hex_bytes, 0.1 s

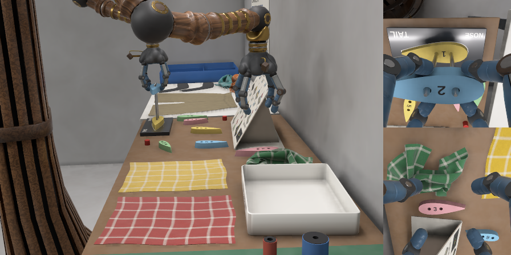R 208 313 1428, 0 100 0, -74 0 67, 100, tips 0 -60 179, 60 0 179, 0 60 179, -60 0 179. L -182 327 2016, 0 100 0, -70 0 72, 63, tips 0 41 178, 41 1 178, -1 -41 177, -42 0 178. Base. Camera 522, -1 26 97, 100 4 0

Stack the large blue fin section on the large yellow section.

8008008008008008007C48008008008008008008008008008008008007FA801822800800800C20800800800800800800800800800800800800800800800
